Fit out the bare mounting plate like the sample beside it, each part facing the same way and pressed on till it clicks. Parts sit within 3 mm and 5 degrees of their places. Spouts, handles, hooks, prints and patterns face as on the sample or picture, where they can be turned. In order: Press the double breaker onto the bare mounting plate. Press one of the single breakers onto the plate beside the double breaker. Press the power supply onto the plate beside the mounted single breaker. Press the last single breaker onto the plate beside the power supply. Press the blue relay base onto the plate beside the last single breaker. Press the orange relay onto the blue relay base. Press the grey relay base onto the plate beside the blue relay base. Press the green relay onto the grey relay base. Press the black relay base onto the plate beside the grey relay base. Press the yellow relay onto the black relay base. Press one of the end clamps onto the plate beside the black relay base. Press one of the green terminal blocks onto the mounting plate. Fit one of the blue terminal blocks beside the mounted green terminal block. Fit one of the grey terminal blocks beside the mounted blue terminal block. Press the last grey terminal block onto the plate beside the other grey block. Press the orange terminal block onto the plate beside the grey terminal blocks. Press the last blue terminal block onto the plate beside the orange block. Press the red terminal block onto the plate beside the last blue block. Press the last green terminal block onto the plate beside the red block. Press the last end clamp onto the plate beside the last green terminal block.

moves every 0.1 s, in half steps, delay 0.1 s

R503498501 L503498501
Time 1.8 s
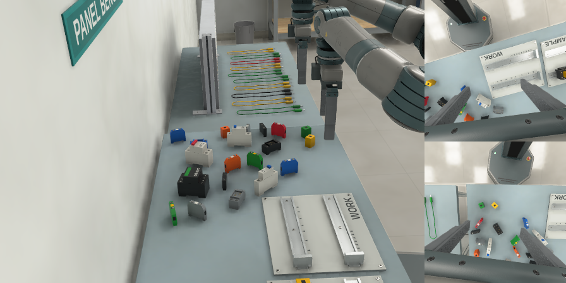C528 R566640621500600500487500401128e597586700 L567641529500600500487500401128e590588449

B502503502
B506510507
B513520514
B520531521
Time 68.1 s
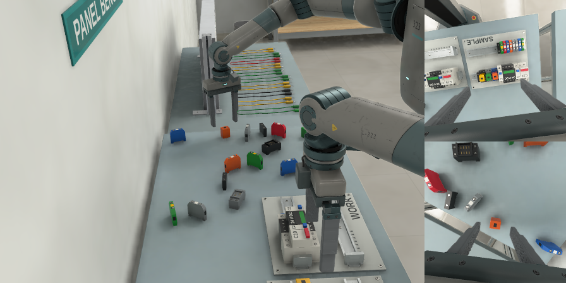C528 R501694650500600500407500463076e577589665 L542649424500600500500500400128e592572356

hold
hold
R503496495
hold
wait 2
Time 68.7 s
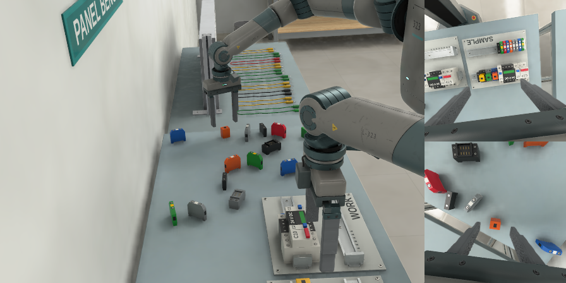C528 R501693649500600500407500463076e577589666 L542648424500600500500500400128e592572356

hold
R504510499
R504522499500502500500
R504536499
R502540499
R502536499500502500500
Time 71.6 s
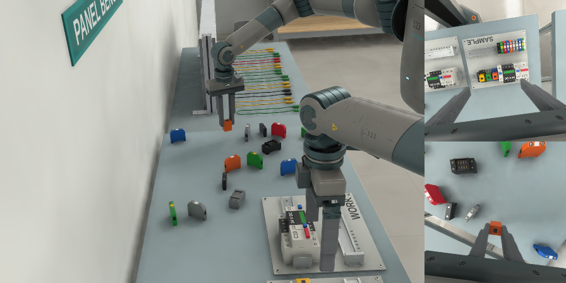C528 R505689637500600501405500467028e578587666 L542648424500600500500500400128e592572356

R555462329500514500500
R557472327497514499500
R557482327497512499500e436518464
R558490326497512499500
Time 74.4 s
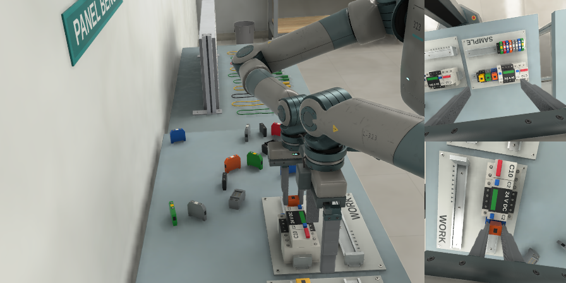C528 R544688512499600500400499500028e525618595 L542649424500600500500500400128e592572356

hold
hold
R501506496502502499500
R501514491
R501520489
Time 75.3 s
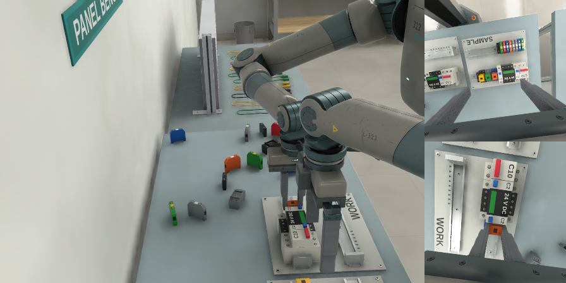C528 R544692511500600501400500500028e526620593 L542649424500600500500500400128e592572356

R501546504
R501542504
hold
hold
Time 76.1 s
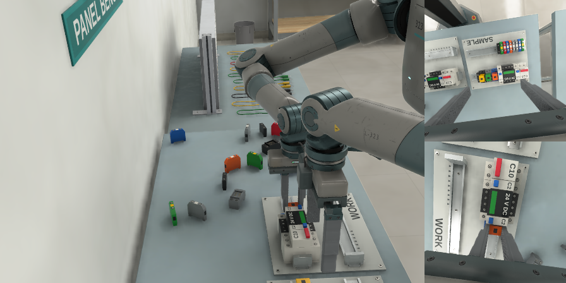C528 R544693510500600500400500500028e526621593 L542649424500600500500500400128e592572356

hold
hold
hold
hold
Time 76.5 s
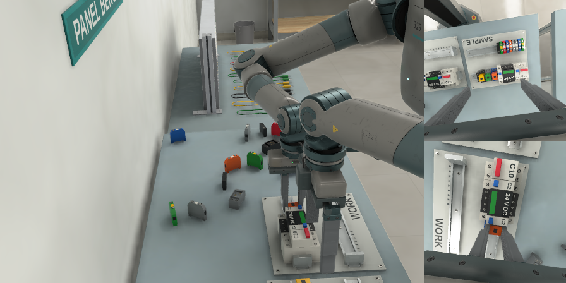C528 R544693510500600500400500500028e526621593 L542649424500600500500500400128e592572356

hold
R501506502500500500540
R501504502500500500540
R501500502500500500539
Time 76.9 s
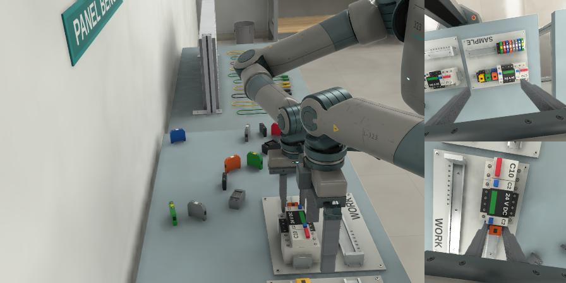C528 R543694510500600500400500500067e527622593 L542649424500600500500500400128e592572356

R503490501
R503476503
R499462504500498500500e487472500
R486448515500488500500
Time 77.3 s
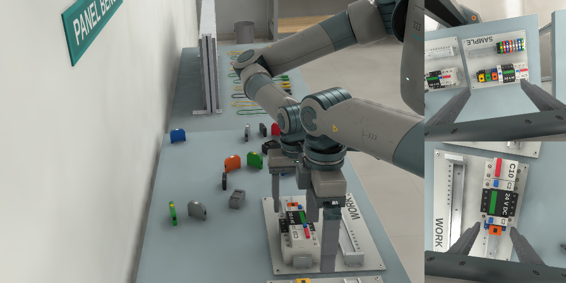C528 R543691511500600500400500500076e526620593 L542648424500600500500500400128e592572356

R469442529500470500500
R442454554500444500500e487416559
R415470577500418500500
R397494593499404498500
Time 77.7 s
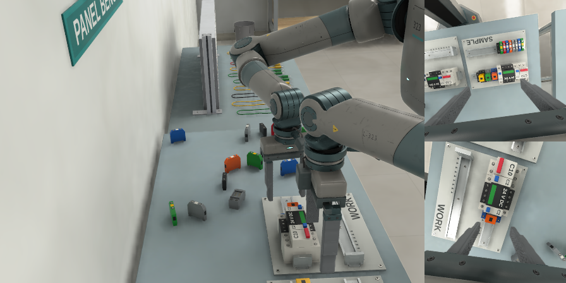C528 R536683517500600500403500475076e524608601 L542649424500600500500500400128e592572356

R393514599499398498500
R393530599500396500500
R394540596500396500500
R402546588501404502500
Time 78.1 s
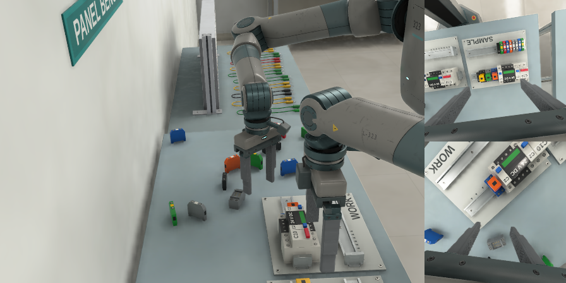C528 R521686531501600500426500432076e526602612 L542649424500600500500500400128e592572356

R425548568501426502500
R451544545501452502500
R478530522
R490514509501490502500
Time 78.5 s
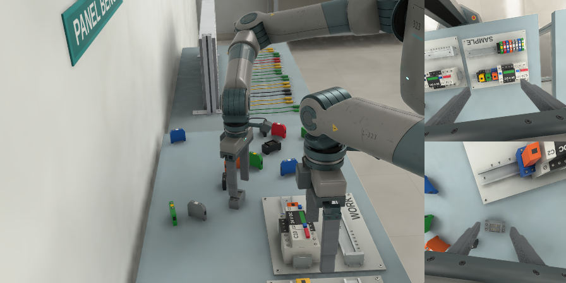C528 R508694542500600500460500409076e530601620 L542649424500600500500500400128e592572356

hold
hold
R503498501500500500500
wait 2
R500512500500498500500
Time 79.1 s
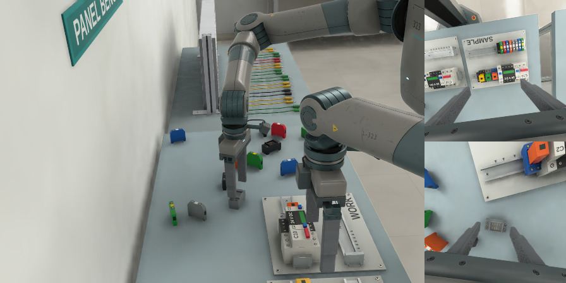C528 R508695542500600500461500408076e530601620 L542649424500600500500500400128e592572356

R498528501
R500542500
R501548502
R503542501e498518488
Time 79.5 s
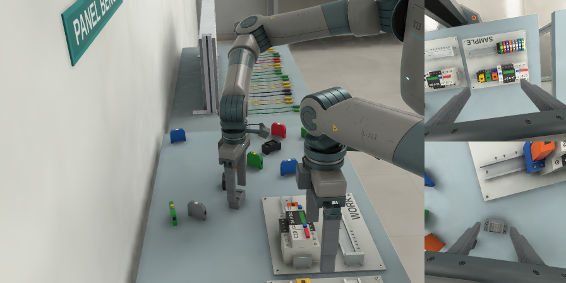C528 R507700542500600500462501408076e530604619 L542649424500600500500500400128e592572356

R503534501
hold
hold
hold
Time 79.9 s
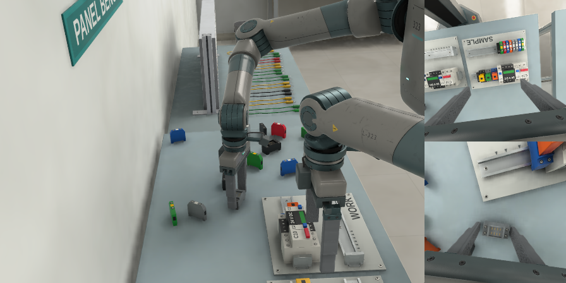C528 R507704542500600500462500408076e530605618 L542649424500600500500500400128e592572356

hold
R500500500500500500460
R500500500500500500460
R502500499500500500460
R503500501500500500490
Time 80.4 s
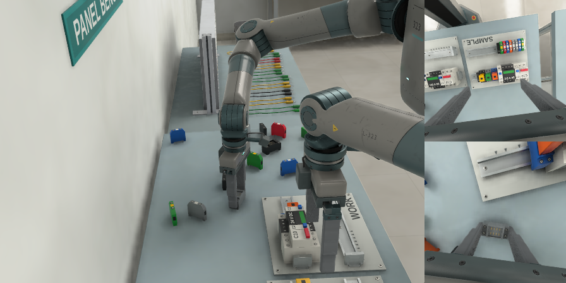C528 R507704542500600500462500408061e530605617 L542649424500600500500500400128e592572356

R503496501500500500490
R503482501500500500490
R504462501500502500500
R515444493500512500500
R532436482500528500500
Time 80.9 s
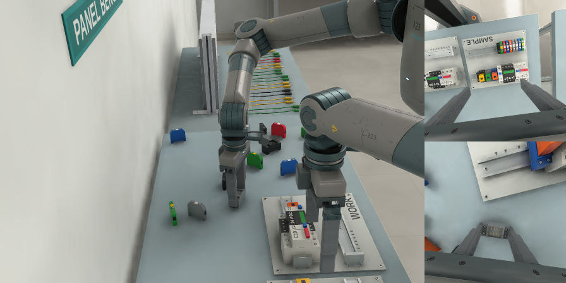C528 R508702542500600500461500408061e530603618 L542649424500600500500500400128e592572356

R562440464500554500500e505524496
R588448447500580500500e508552485
R608468437500598500500
R615486432500606500500
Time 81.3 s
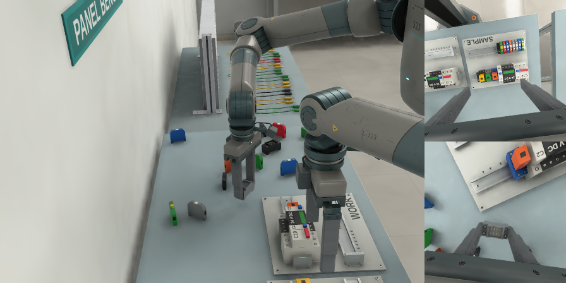C528 R517693536500600500435500424061e530608617 L542649424500600500500500400128e592572356

R619502431500610500500
R618516429498610501500
R604526438498598501500
R578530454498572501500
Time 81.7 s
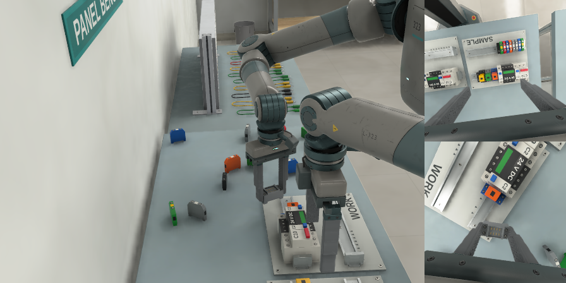C528 R535693524500600500404500474061e531621607 L542649424500600500500500400128e592572356

R548528474500544500500
hold
R510508497499508498500
hold
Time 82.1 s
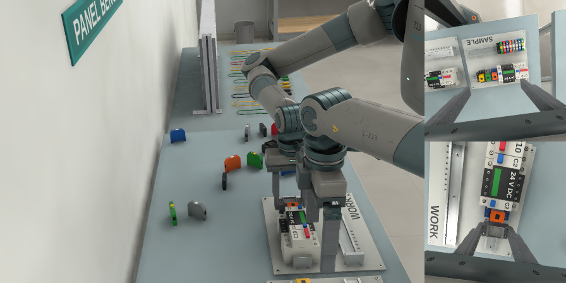C528 R543697520500600500400500499061e533627603 L542649424500600500500500400128e592572356

hold
R503498501
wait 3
R503498501
hold
hold
R503506497501502502500
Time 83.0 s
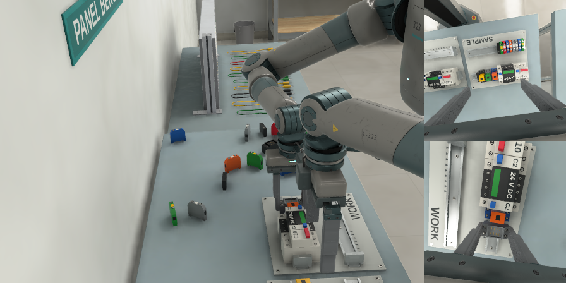C528 R544697519501600500400501499061e533627604 L542649424500600500500500400128e592572356

R504514492
R503520491
R502522493
R501522497
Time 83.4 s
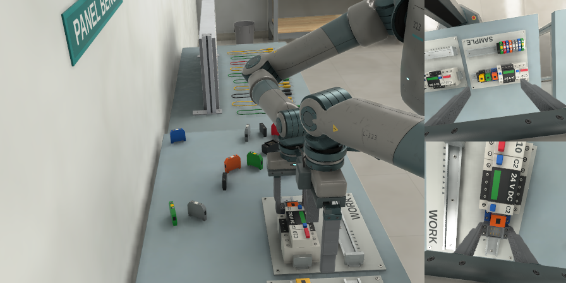C528 R544700518500600500400500500061e533629602 L542649424500600500500500400128e592572356

R500526500
R501532502
R501540504
R502540506
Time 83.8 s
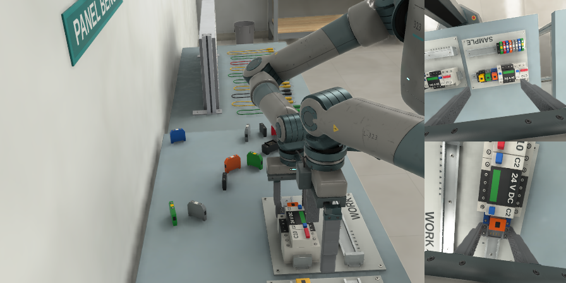C528 R544702517500600500400500500061e534630602 L542648424500600500500500400128e592572356

R502538506
R501524504
R501510504
R503506503
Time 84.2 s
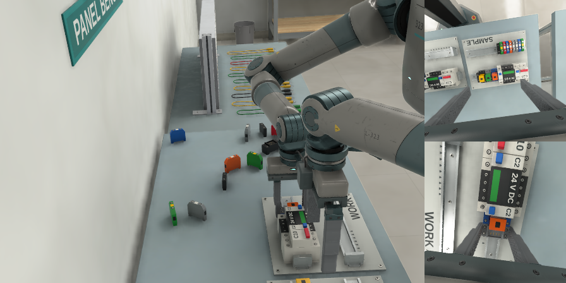C528 R544702517500600500400500500061e534630602 L542649424500600500500500400128e592572356

hold
hold
hold
hold
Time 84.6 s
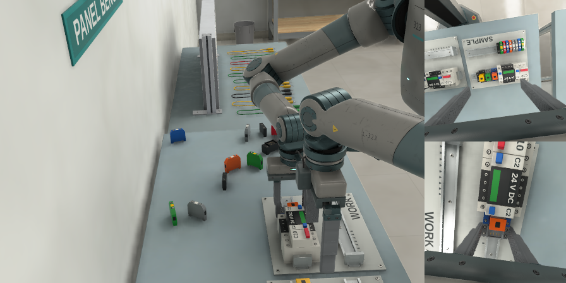C528 R544702517500600500400500500061e534631602 L542649424500600500500500400128e592572356

hold
R501504504500500500515
R501502504
R501496502
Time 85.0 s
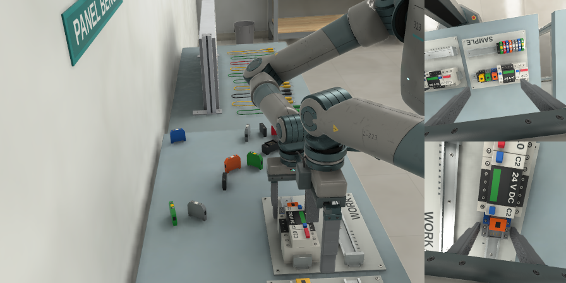C528 R544703518500600500400500500076e534631602 L542649424500600500500500400128e592572356

R503490501
R503480501
R503468503
R502454508
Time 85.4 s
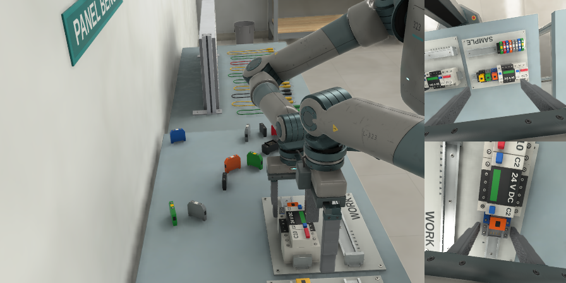C528 R544701518500600500400500500076e534630602 L542649424500600500500500400128e592572356

R502444518
R504444551500496500500e496456547
R505450589500490500500
R509464627500486500500
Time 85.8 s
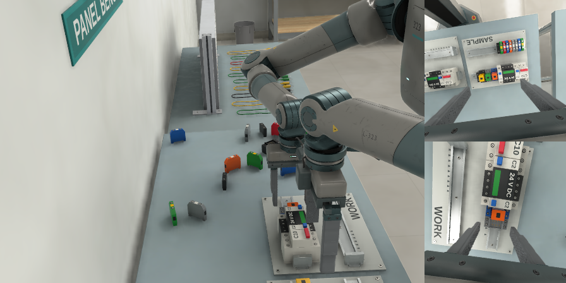C528 R544692524500600500400500498076e533624608 L542649424500600500500500400128e592572356

R513476655500482500500
R518486669500482500500
R524490675500482500500
R528494674502482499500
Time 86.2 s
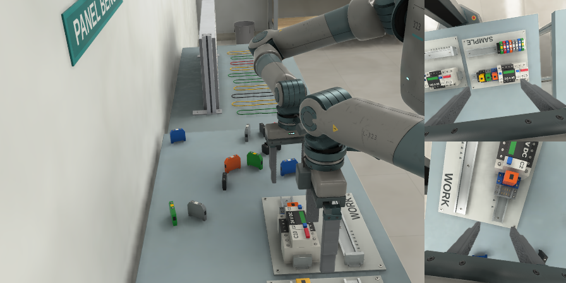C528 R546689549499600499401499489076e544615634 L542649424500600500500500400128e592572356

R534496674502480499500e627418655
R538498673502480499500e640412645
R542498673500480500500e653400632
R547500674500482500500
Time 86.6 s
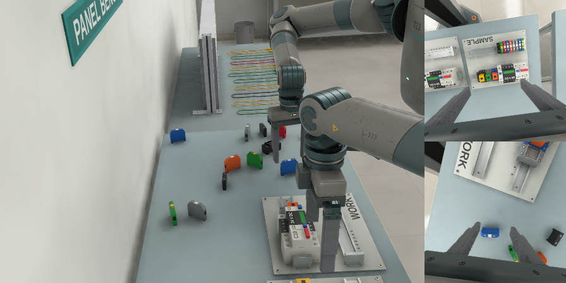C528 R551689577500600500403500478076e567601658 L542649424500600500500500400128e592572356

R551502675500482500500
R557504675502482499500
R561508674502482499500
R566510674502480499500
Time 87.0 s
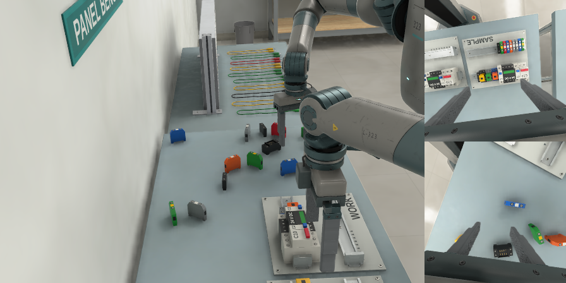C528 R560690605500600500405500468076e595584672 L542648424500600500500500400128e592572356

R569512671500480500500
R571514664501482502500
R568512648501484502500e606420502
R555512613503488501500
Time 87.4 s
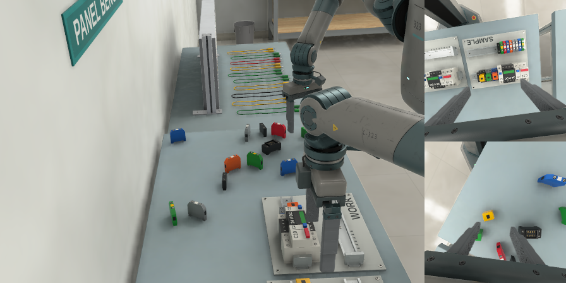C528 R571692631500600499409499459076e616567675 L542648424500600500500500400128e592572356

R536510575502492499500
R520508536
R509504514
hold
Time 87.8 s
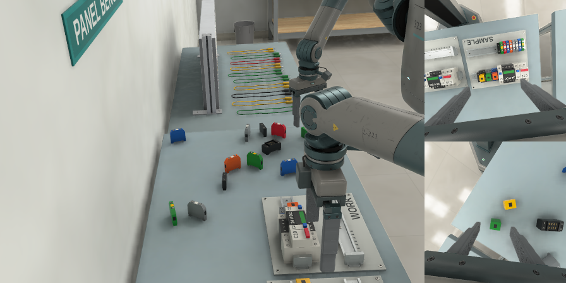C528 R576694641500600500411500455076e622563675 L542649424500600500500500400128e592572356

hold
hold
hold
hold
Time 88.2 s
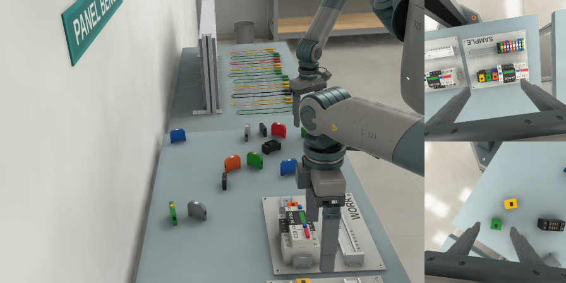C528 R576694641500600500410500455076e622563675 L542648424500600500500500400128e592572356

R501498497
R501498496
hold
hold
hold
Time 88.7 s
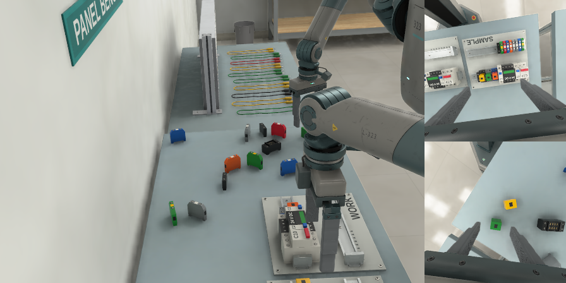C528 R576694640500600500411500455076e621564675 L542649424500600500500500400128e592572356

R500510500
R500522500500502500500
R500536500
R501540497
R502536499
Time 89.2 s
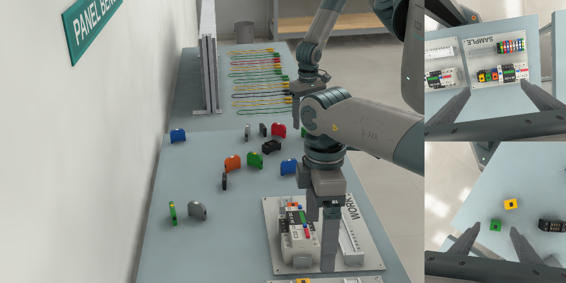C528 R575697641500600500410500456076e619565675 L542648424500600500500500400128e592572356

R501526497
R504516499
hold
hold
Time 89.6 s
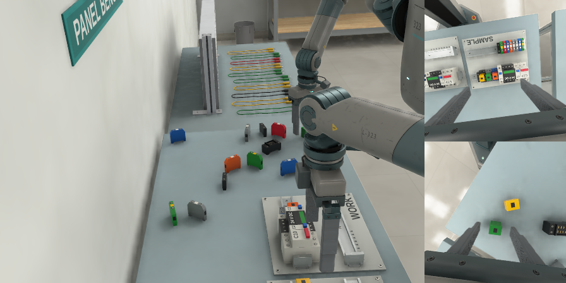C528 R575702640500600500410500456076e616569675 L542649424500600500500500400128e592572356

hold
hold
R502498499501502502460
R502498499501502502460
R502498499500500500460
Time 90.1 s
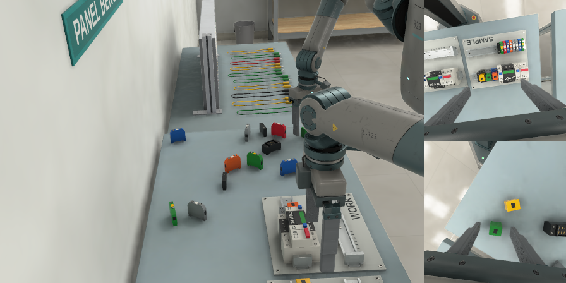C528 R575702640500600500410500457052e616569675 L542649424500600500500500400128e592572356

R502498499500500500463
hold
hold
R502488499
